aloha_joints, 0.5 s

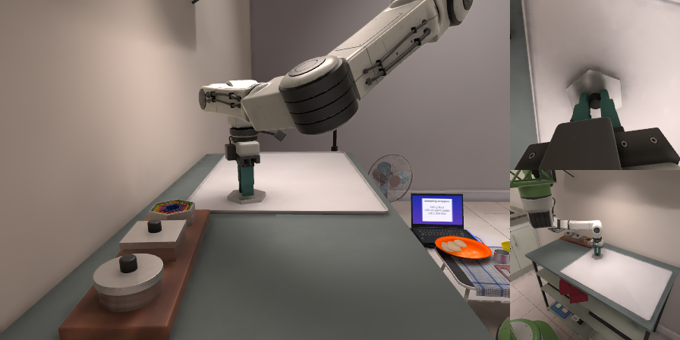R joints -63 63 98 107 -62 -91 -78, 721 18 27, 0 0 -100, 54 -84 0, 20. Torso joints 434. Base. Camera 446 818 289, 29 -92 -25, -96 -29 -3
[-1.092, 1.106, 1.706, 1.864, -1.088, -1.587, -1.369, 0.21, 0.434, 0.000, 0.000, 0.000]

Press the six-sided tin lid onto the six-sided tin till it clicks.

[-1.088, 1.165, 1.645, 1.909, -1.163, -1.640, -1.399, 0.11, 0.435, 0.000, 0.000, 0.000]
